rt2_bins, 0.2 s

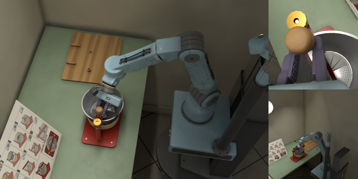R 514 226 198, 26 73 -63, 94 -33 1, 19. Base. Camera 324 932 1473, 4 -55 -84, -99 -13 4

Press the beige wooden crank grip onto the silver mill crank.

0 128 127 132 128 127 128 255 128 128 128
